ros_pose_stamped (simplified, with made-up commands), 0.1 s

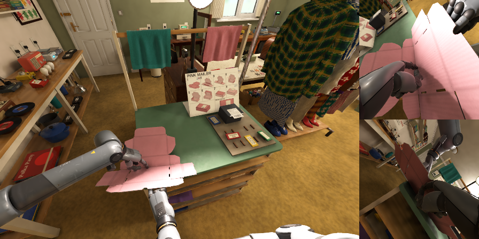R 335 52 824, 56 -11 -82, 77 42 48, 0, tips 35 77 95, 30 111 120, 6 40 65, -13 38 59. L 463 193 837, -13 30 -94, -37 87 33, 0, tips 36 -78 94, 31 -121 116, 6 -40 65, -13 -38 60. Base. Head -6 43. Camera 132 -8 1454, 73 -7 -68, -10 -100 0
right_pose: {position: {x: 0.3353, y: 0.0524, z: 0.8243}, orientation: {x: 0.525, y: 0.796, z: 0.116, w: 0.277}}
right_gripper: {position: 0.0000}
right_thumb: {thumb_x: 0.0354, thumb_y: 0.0768, thumb_z: 0.0946}
right_index: {index_x: 0.0296, index_y: 0.1110, index_z: 0.1202}
right_middle: {middle_x: 0.0056, middle_y: 0.0402, middle_z: 0.0648}
right_ring: {ring_x: -0.0130, ring_y: 0.0376, ring_z: 0.0595}
left_pose: {position: {x: 0.4625, y: 0.1931, z: 0.8366}, orientation: {x: 0.197, y: -0.966, z: -0.162, w: 0.036}}
left_gripper: {position: 0.0000}
left_thumb: {thumb_x: 0.0357, thumb_y: -0.0775, thumb_z: 0.0942}
left_index: {index_x: 0.0307, index_y: -0.1205, index_z: 0.1158}
left_middle: {middle_x: 0.0056, middle_y: -0.0401, middle_z: 0.0648}
left_ring: {ring_x: -0.0130, ring_y: -0.0376, ring_z: 0.0598}
base: {forward: 0.0000, left: 0.0000, turn_left: 0.000}
head: {pan: -0.099, tilt: 0.750}

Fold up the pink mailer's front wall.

right_pose: {position: {x: 0.2981, y: 0.0421, z: 0.8222}, orientation: {x: 0.526, y: 0.796, z: 0.115, w: 0.277}}
right_thumb: {thumb_x: 0.0353, thumb_y: 0.0769, thumb_z: 0.0945}
right_index: {index_x: 0.0299, index_y: 0.1097, index_z: 0.1205}
right_middle: {middle_x: 0.0056, middle_y: 0.0398, middle_z: 0.0648}
right_ring: {ring_x: -0.0130, ring_y: 0.0376, ring_z: 0.0587}
left_pose: {position: {x: 0.4583, y: 0.1941, z: 0.8268}, orientation: {x: 0.189, y: -0.964, z: -0.183, w: 0.041}}
left_thumb: {thumb_x: 0.0358, thumb_y: -0.0775, thumb_z: 0.0935}
left_index: {index_x: 0.0297, index_y: -0.1145, index_z: 0.1188}
left_middle: {middle_x: 0.0056, middle_y: -0.0397, middle_z: 0.0648}
left_ring: {ring_x: -0.0128, ring_y: -0.0376, ring_z: 0.0597}
head: {pan: -0.097, tilt: 0.750}
